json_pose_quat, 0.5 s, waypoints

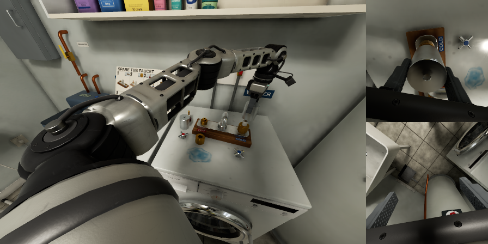R 358 -310 420, 0 0 -100, 0 100 0, 110. L 614 277 191, 0 0 -100, -97 -25 0, 57. Base. Head 55 38. Camera 90 71 475, 46 64 -61, 82 -58 0
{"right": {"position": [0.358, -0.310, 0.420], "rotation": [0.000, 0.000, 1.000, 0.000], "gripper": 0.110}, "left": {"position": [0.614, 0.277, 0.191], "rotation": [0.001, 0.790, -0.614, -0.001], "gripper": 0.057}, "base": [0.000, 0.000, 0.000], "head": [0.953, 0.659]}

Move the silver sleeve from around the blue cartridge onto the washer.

{"left": {"position": [0.587, 0.188, 0.166], "rotation": [0.003, 0.750, -0.661, -0.001], "gripper": 0.047}}
